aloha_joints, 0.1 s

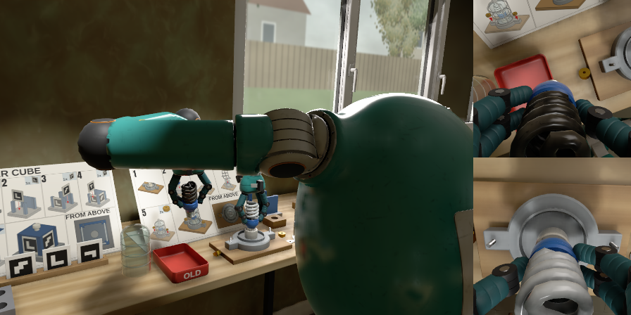R joints 75 22 -57 86 -114 100 -24, 453 11 102, -1 0 -100, 9 -100 0, 37, tips 0 -28 145, 12 26 146, -12 27 146. L joints 68 75 -50 119 -97 80 -51, 449 230 196, 21 -14 -97, -36 -93 6, 37, tips 0 28 145, 12 -25 146, -12 -27 146. Torso joints 473. Base. Camera -456 651 512, 83 -53 -19, -53 -85 3
[1.184, 1.304, -0.878, 2.085, -1.694, 1.396, -0.896, 0.29, 0.000, 0.028, 0.145, 0.012, -0.025, 0.146, -0.012, -0.027, 0.146, 1.317, 0.385, -0.995, 1.498, -1.985, 1.743, -0.412, 0.29, 0.000, -0.028, 0.145, 0.012, 0.026, 0.146, -0.012, 0.027, 0.146, 0.473, 0.000, 0.000, 0.000]

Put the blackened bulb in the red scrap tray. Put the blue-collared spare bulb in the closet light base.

[1.048, 1.422, -0.828, 2.186, -1.748, 1.192, -0.964, 0.17, 0.000, 0.010, 0.140, 0.012, -0.014, 0.143, -0.012, -0.013, 0.143, 1.313, 0.385, -0.992, 1.498, -1.984, 1.747, 0.057, 0.18, 0.000, -0.012, 0.141, 0.012, 0.015, 0.143, -0.012, 0.015, 0.143, 0.472, 0.000, 0.000, 0.000]
